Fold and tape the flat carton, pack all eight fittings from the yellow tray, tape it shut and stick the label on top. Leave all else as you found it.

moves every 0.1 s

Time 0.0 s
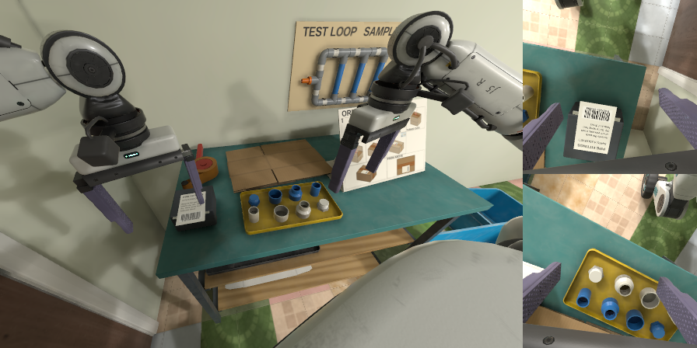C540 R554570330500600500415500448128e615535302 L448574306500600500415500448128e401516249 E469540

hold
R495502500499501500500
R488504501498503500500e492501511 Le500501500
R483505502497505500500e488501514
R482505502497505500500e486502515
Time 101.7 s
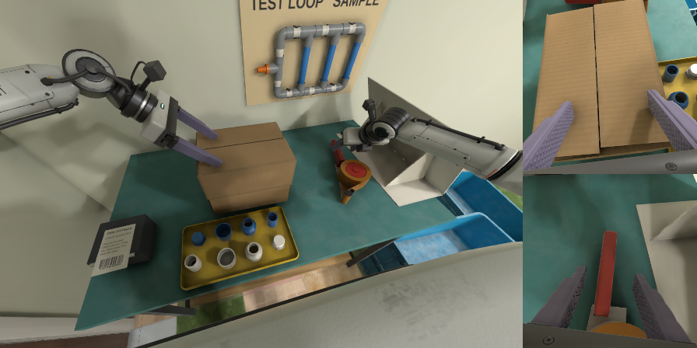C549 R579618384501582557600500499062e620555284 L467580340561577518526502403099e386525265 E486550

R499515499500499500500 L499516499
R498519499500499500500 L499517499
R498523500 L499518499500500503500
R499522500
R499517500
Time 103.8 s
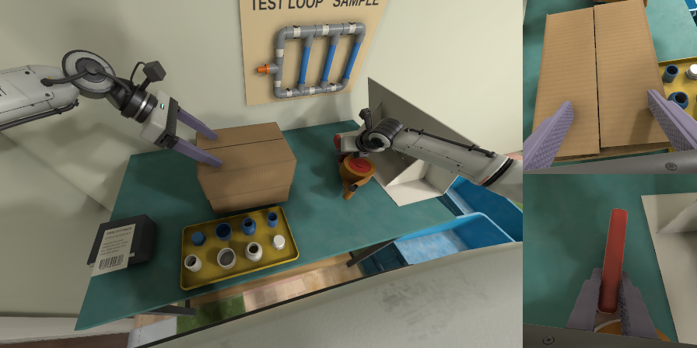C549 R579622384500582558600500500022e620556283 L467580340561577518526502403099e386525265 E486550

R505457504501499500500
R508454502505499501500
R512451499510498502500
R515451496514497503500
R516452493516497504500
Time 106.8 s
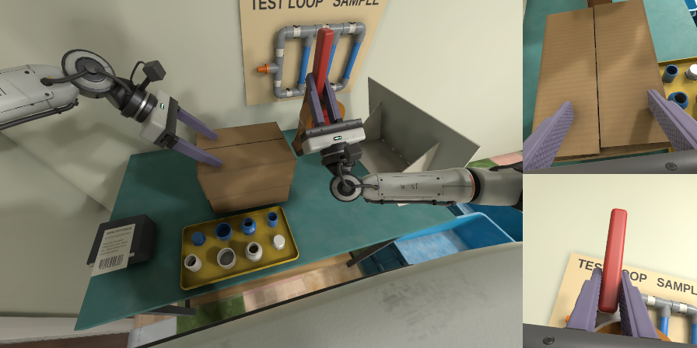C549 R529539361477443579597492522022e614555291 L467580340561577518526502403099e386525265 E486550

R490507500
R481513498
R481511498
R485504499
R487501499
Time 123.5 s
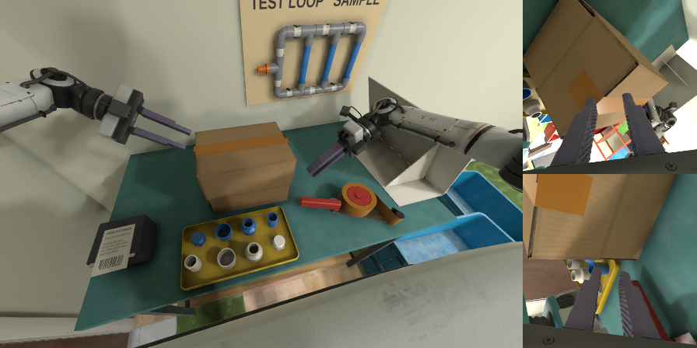C550 R536604340426556463548583528024e611548296 L445578346584554506522456587035e389529268 E486550

R493499509485510502500 L494511493489493491500
R493498509485510502500 L495511493489493492500
R493498510485510502500 L495512494489493492500
R493499510485510502500 L496513495488493492500
R493500509485510503500 L498513495488493492500
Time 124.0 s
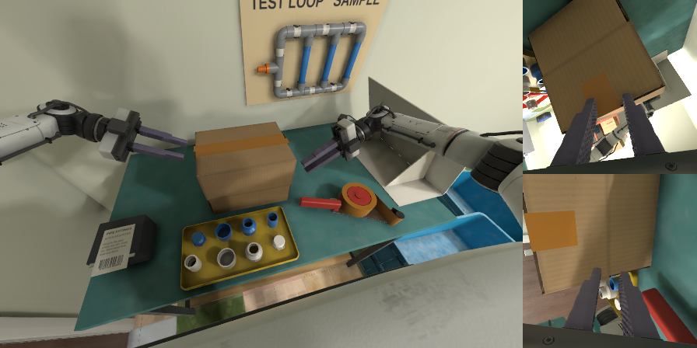C550 R532603345417542463547588493024e606553300 L443585343591542508503474597035e386537265 E486550

R493500509486511503500 L499513495488494492500
R494500510486511502500 L500514496488494492500
R494501510486511502500e496504502 L501515496487494492500
R494501509486511503500 L500516496487494492500
R494501509486511503500 L501516496487494492500
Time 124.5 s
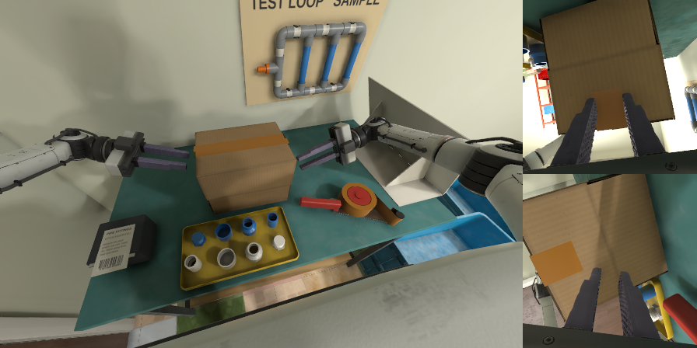C550 R528604350408529472538584460024e603556301 L443593340595529511489498599035e386545263 E486550

R494501509486511503500 L502516496487494492500
R494500509486511503500 L502516496487494493500
R494501508486511502500 L501516496487494493500
R494501508486511502500 L501515496488494492500
R494501509486511503500 L502515496488494492500
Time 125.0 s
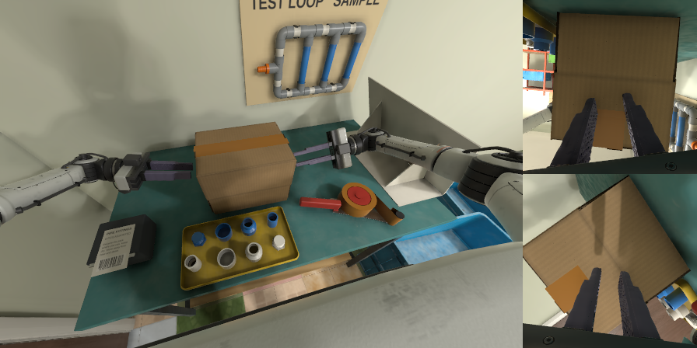C550 R525604355403518485523570433024e604559298 L444602338597518516480525595035e386554262 E486550

R495501508488510502500 L501513497490495494500
R498501503494505501500 L500507498495498497500
hold
R500500500 L501500500500500500500
hold
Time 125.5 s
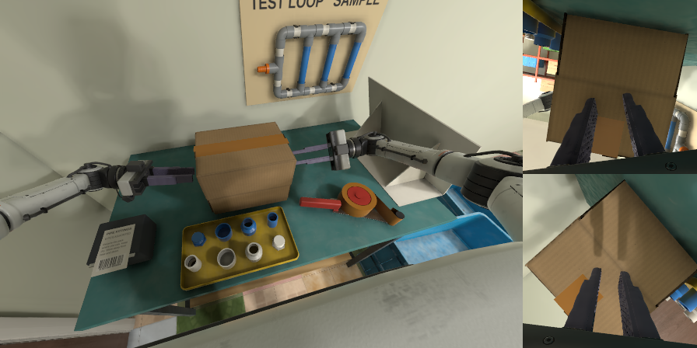C550 R524604356402516490518565426024e605560297 L444604337597515518478532592035e387557261 E486550

hold
hold
hold
R500499500
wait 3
R489499498 L508499504
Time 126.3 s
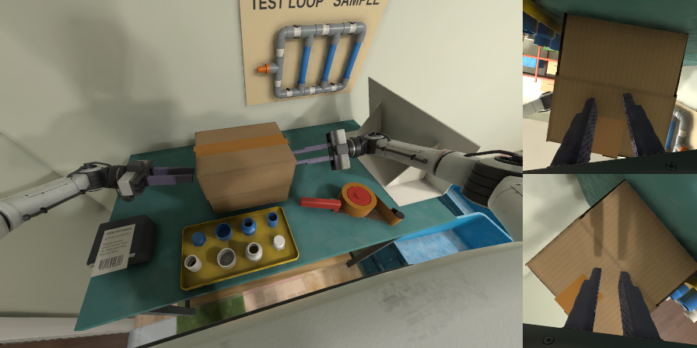C550 R523604356402516490518565426024e605560297 L444604338597515518478532592035e387557260 E486550

R479499496 L516499506
R482500497 L515499505
R490500499 L509500503
R495500499 L506500502
R496500499 L504500501
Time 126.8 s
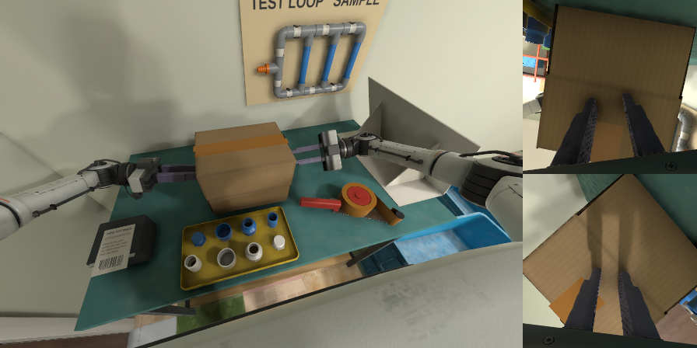C550 R517604355402516490518565426024e605561297 L450604340597515518478532592035e388557262 E486550

R495500499 L504500500
R494499499 L506499500
R494494500503500501500 L506494501503501500500
R494488500507500502500 L507488501507502500500e498492500
R494483500511500504500 L507484500511502501500
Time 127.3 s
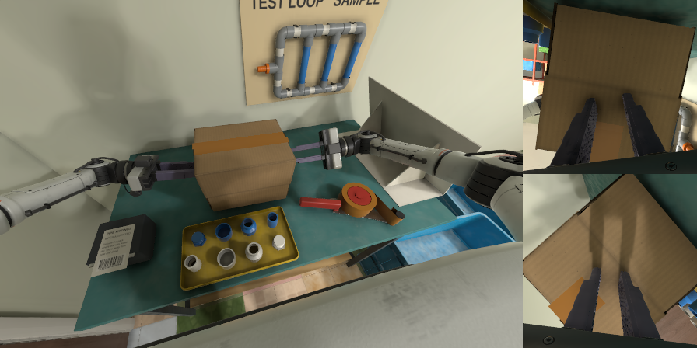C550 R516601355402515491517570431024e606560297 L450601341597515520477525594035e387555261 E486550

R494481501513499505500 L507482500514501501500
R494480501515499505500 L507481500516501501500
R494481500517499506500 L507481499518502502500
R495484500518498506500 L508484499519502502500
R495487500518498506500 L508488500519502502500
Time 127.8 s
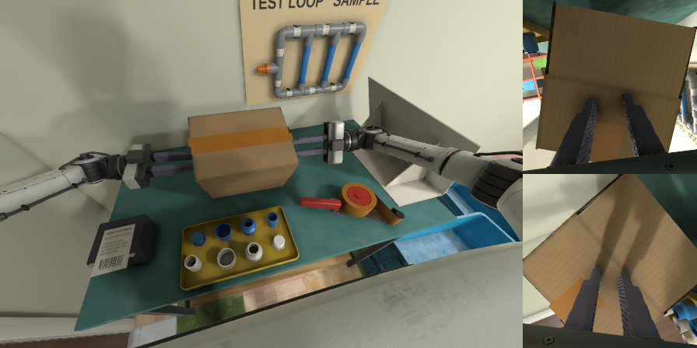C550 R516592356401509492512589456024e608559295 L450592341596512525476493597035e382552257 E486550

R494490501518499506500 L507491500518502502500
R494492500518498506500e496503502 L507493500518502502500
R495493500518498506500 L508495499519502502500
R494495500518498506500 L507497499519502502500
R494498500518498506500 L507499499519502502500
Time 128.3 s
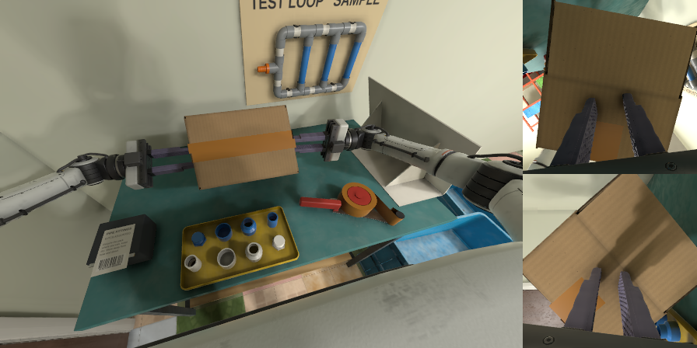C550 R516590357400503491504599488024e606561296 L451589342596507528477459588035e381555254 E486550

R495499500518498505500 L507501500519503503500
R495501499518498505500 L508503500518503503500
R495502500518498506500 L508504499518503503500
R494505499518498506500 L507507499518502503500
R494506499518498505500 L507509499519502503500
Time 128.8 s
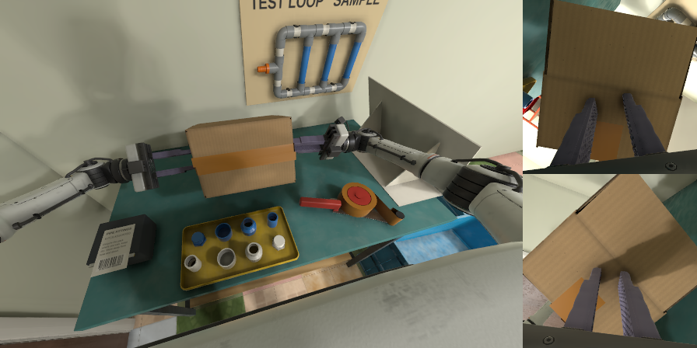C550 R516592357401499488496597522024e601566297 L451591342596502528482430569035e383560254 E486550

R495508499518498505500 L508510499519503503500e510508507
R495509499518498505500 L508512500518503504500
R495511498518498505500 L507514499518503504500
R495513498518498505500 L507516498518503504500
R495513498518498505500 L507515499518502504500
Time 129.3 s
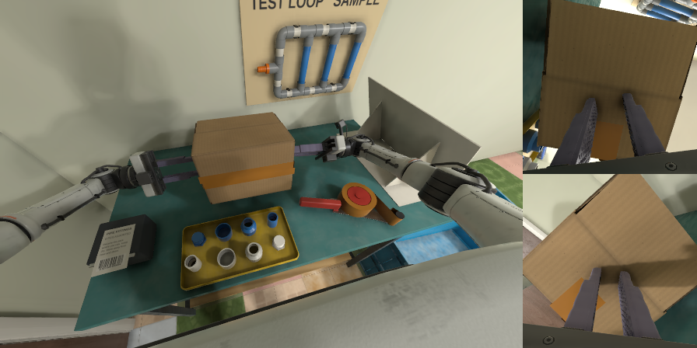C550 R517599358401496484488584553024e593571300 L452598342597499524489410542035e388565257 E486550

R495511498519498505500 L507514499518502504500
R495501498519498505500 L507504499518503504500
R495492498518497504500 L507495499518504505500
R495487497518497503500 L506490499518504505500
R494488497519497503500 L506491498518504505500
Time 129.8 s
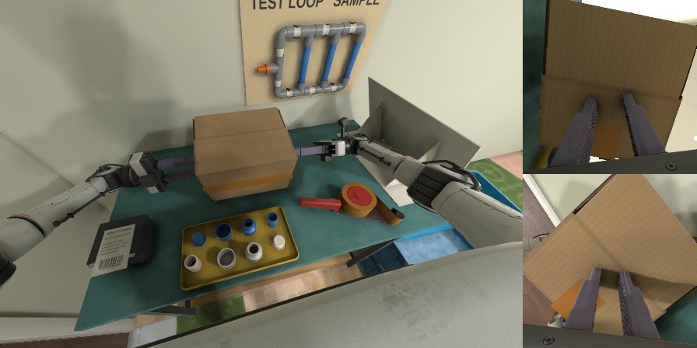C550 R517598357402498480482560578024e589571302 L452598341598499520497400509035e392567260 E486550

R495489497519497503500 L507492497518505505500
R495491497519497503500 L507494497518505505500
R496492497519497503500 L507495498517504505500
R496494496518497503500 L507496498517504506500
R496495495518497503500 L507497498518504506500
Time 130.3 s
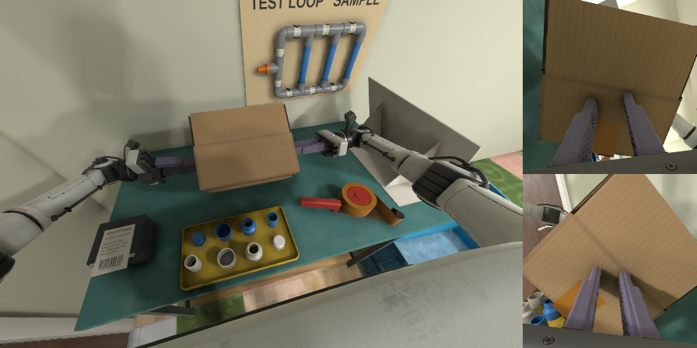C550 R518595357403503476478529593024e590569302 L453595340599503514506403476035e392566261 E486550

R496498495519497503500 L507499498518504506500
R496500495519498502500 L507502497517504506500
R496502495519498502500 L507502497517504506500
R496503494519498502500e506499498 L507503497518504507500
R496504494519498502500 L507505498518503507500
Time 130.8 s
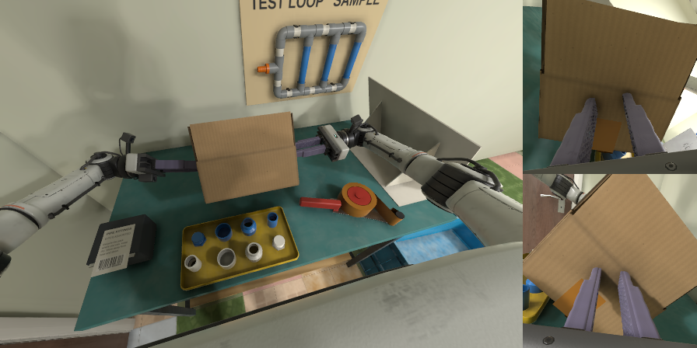C550 R519596356403508477477494597024e594568300 L453596338599510510514418445035e391565261 E486550

R496505495519498502500 L507506498517503507500e496495499
R496507494518498502500 L506508498517503507500
R496509494518499501500 L507509498517502507500
R496511494519499501500 L507511497517502508500
R496514494519499502500 L507513498518501507500
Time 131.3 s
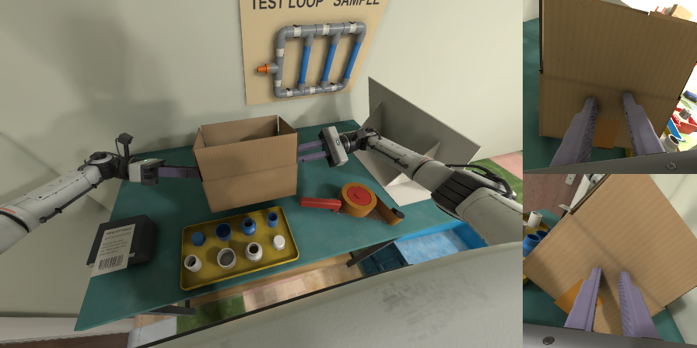C550 R519601354403513481478460589024e598570297 L454601337597521511521442421035e388564259 E486550

R496517495518500502500 L507517499518500505500
R496518495516500502500 L507518499515500504500
R495517495514500501500 L506516499513500504500
R495516495512499501500 L506515499511500503500
R495513495509499501500 L506512499509499501500
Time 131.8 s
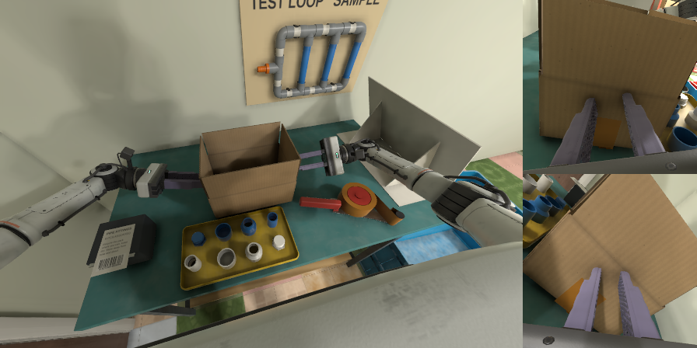C550 R520610353402514487481437576024e599574293 L455610336596524516524465409035e387568255 E486550

R495508496505499500500 L506508500
hold
L506503500500500501500
hold
hold
